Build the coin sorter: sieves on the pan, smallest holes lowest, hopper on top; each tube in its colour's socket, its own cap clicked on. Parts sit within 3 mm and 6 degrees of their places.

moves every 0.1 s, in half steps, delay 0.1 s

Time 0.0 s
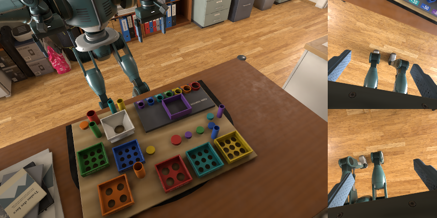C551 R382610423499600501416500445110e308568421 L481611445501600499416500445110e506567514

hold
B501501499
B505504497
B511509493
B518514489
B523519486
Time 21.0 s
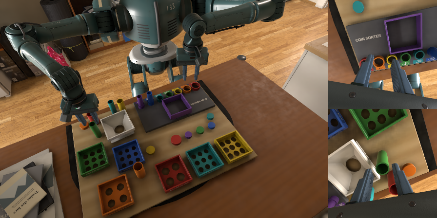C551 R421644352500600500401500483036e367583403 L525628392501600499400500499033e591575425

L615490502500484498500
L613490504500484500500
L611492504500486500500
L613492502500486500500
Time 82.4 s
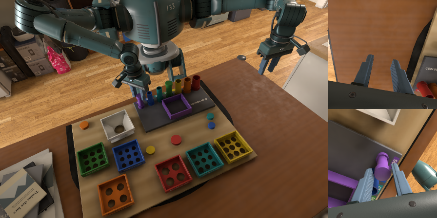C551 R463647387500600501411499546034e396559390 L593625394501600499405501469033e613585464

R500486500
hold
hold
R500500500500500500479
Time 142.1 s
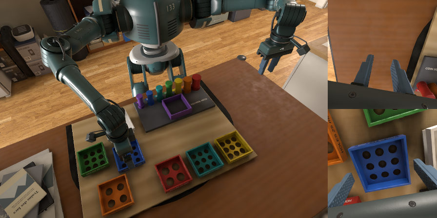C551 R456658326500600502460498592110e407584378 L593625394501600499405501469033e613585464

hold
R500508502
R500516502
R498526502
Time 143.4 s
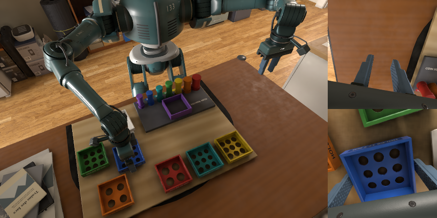C551 R456665326500600501461499592109e407588378 L593625394501600499405501469033e613585464

R500500500500500500460
R500500500500500500490
R500500500500500500490
R500500500500500500490
R500486502
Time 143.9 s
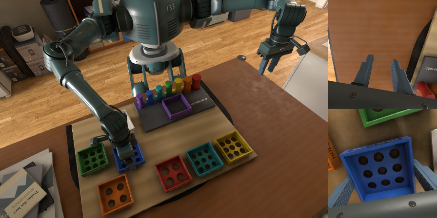C551 R456665326500600501461499592100e407588378 L593625394501600499405501469033e613585464

R502460502500498500500
R508438510500492500500
R520430522500482500500
R530442536500472500500
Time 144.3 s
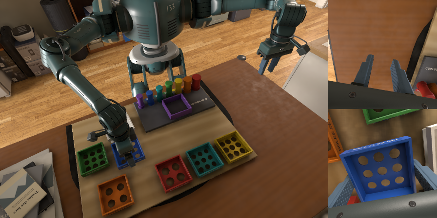C551 R458655328500600501455499589100e406582379 L593625394501600499405501469033e613585464

R535462543500466500500
R539482546500464500500
R540494548500462500500
R542500548502462500500e510490500
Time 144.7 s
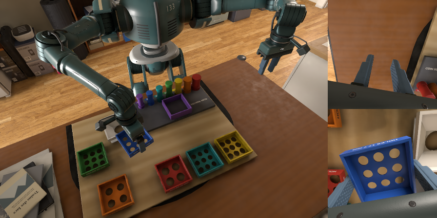C551 R466649338500600500434500575100e406579379 L593625394501600499405501469033e613585464

R542502548502462500500e514490499
R540500548500462500500
R540500550500460500500
R540500548500462500500
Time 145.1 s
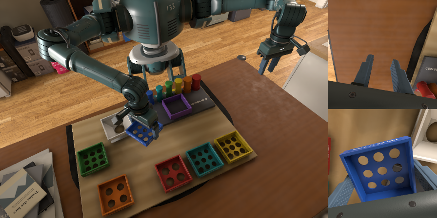C551 R473650346500600500418500557100e408578379 L593625394501600499405501469033e613585464

R542500548500462500500
R540500548500462498500
R540500548502462500500
R540500548502462500500
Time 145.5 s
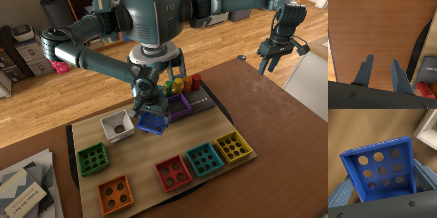C551 R482650358500600501404500529100e413577378 L593625394501600499405501469033e613585464

R540500548500462500500
R540502550500462500500
R540500550500462500500e533494498
R542500550500462500500e535496498
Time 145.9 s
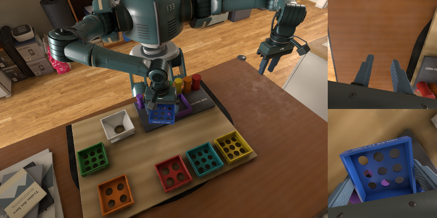C551 R491650368499600501400499501100e419577378 L593625394501600499405501469033e613585464

R540500548500462500500e537498498
R540502548500462500500e537502498
R540502548500462498500e536498500
R535506543500466498500
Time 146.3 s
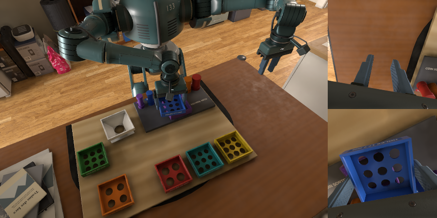C551 R499650378500600500404500474100e427576377 L593625394501600499405501469033e613585464

R529510534500474500500
R518510522502482500500
R508506510
R502502502500498500500
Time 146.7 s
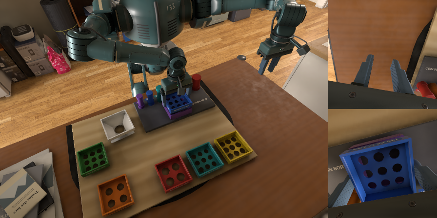C551 R503652383500600501408500461100e431577377 L593625394501600499405501469033e613585464

R500500500
hold
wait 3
R498498498
hold
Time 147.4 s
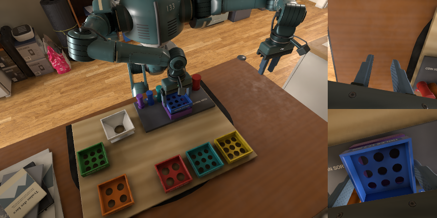C551 R503652383499600501408500461100e432577377 L593625394501600499405501469033e613585464

hold
hold
R502506500
R502512500
R500514500
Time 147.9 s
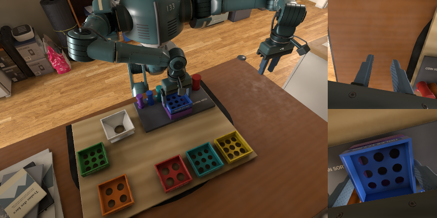C551 R503653383499600501408500461100e432578377 L593625394501600499405501469033e613585464

R500514500
R500512502
R500508502
R500504500
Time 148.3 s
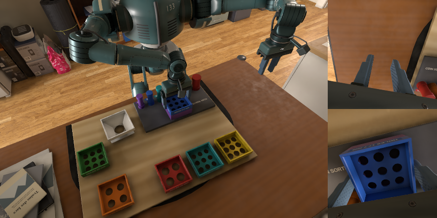C551 R503655383499600501408500461100e432579377 L593625394501600499405501469033e613585464

hold
hold
R500500500500500500510
hold
hold
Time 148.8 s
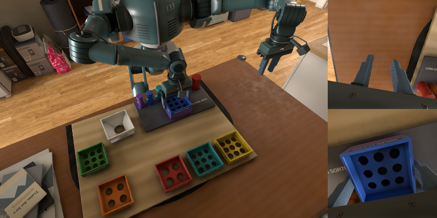C551 R503655383499600501408500461105e432579377 L593625394501600499405501469033e613585464

hold
R500488498
R503464494
R509446473496500499500
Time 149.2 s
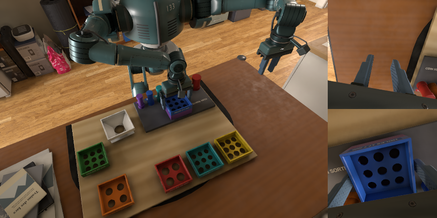C551 R503654382499600501408500461110e432578377 L593625394501600499405501469033e613585464

R520446443492500497500
R531466416491500496500
R536494403489500494500
R537514397487500496500
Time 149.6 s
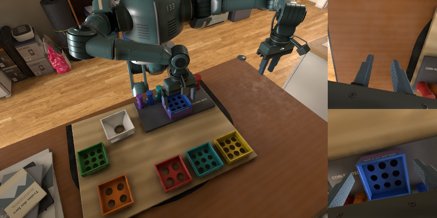C551 R508645370502600496408500461110e435577378 L593625394501600499405501469033e613585464

R537524397487500496500
R539526397487500494500
R539528397487500494500
R536526399485500493500
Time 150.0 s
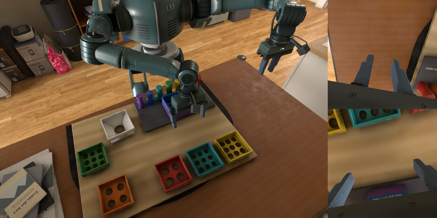C551 R516650349506599488408500461110e444584378 L593625394501600499405501469033e613585464

R536528399485500493500
R533528408487500496500
R527528430491500496500
R518522456
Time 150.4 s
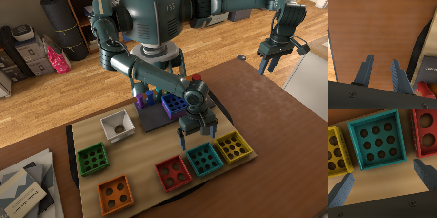C551 R522654331509598480408500461110e454591381 L593625394501600499405501469033e613585464

R510512479
R503504494
R500500500498500500500
R500500500
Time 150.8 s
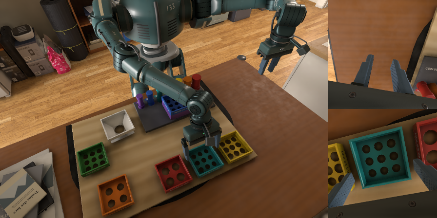C551 R524657325510597478408501461110e460595383 L593625394501600499405501469033e613585464

hold
R500504500
R500512500
R500522500
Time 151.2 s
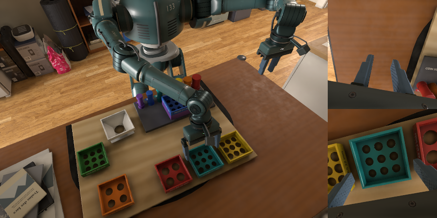C551 R524658325510597477408500461110e460595383 L593625394501600499405501469033e613585464

R502532500
R500532500
R500524500
R500514500
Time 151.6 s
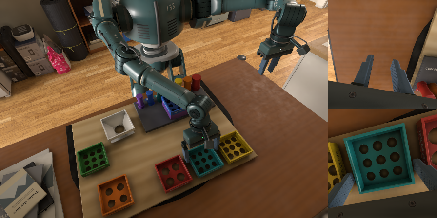C551 R525663325510597477408500461110e461598384 L593625394501600499405501469033e613585464

hold
hold
hold
R500498500500500500460
R500500500500500500460
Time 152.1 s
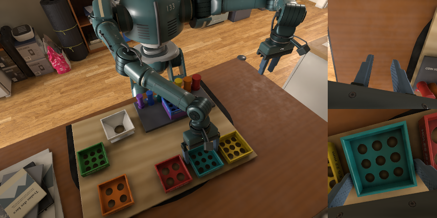C551 R525665325510597477408500461110e462599384 L593625394501600499405501469033e613585464

R500500500500500500460
R500500500500500500460
R500500500500500500490
R500500500500500500490
R498488502500500500490
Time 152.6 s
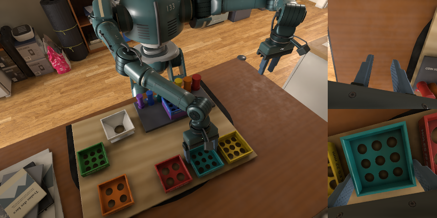C551 R525665325510597477408500461099e462599384 L593625394501600499405501469033e613585464

R497464506
R493442519
R484434544e441436475
R476442567e425426478
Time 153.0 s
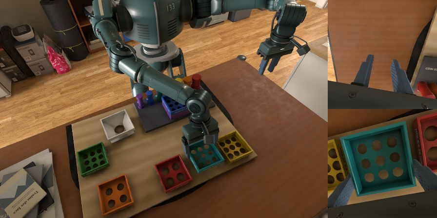C551 R524657328510597477408500461099e458594382 L593625394501600499405501469033e613585464

R469454584e422432484
R465470593
R464480597
R464484599
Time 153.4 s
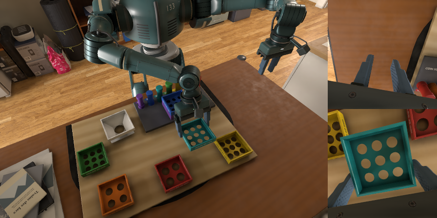C551 R516647348510597476408500461099e440579378 L593625394501600499405501469033e613585464

R464484599
R464484599
R464486597
R464488597
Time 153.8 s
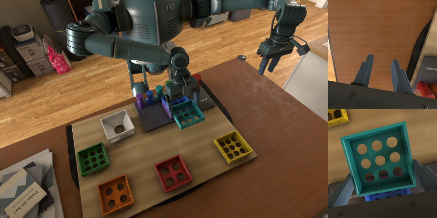C551 R508644368510597476408500461099e431572379 L593625394501600499405501469033e613585464

R467492596e480472509
R470502586e489480506
R479516563e498494502
R487520538e504498501
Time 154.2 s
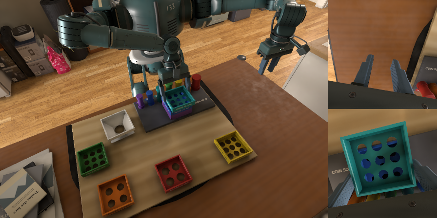C551 R502644385509597476408499461099e428568380 L593625394501600499405501469033e613585464

hold
hold
R500500500
hold
R500502500
